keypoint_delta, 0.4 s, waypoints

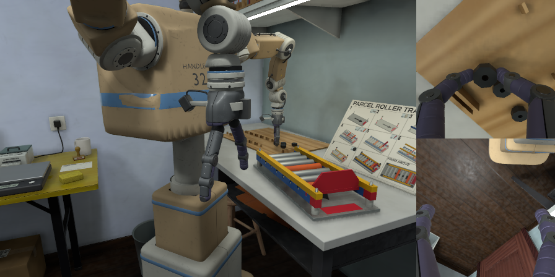R 27 182 459, 0 100 0, 50 0 87, 126, tips 0 -74 146, 0 74 147. L 337 381 1394, 0 100 0, 12 0 99, 24, tips 0 20 146, 0 -21 146. Base. Camera 428, -1 24 97, 100 3 0

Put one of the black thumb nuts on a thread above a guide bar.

R500500499500501501500500501i500500500 L500397501497501484501501514t500489496i500515495 B500500500
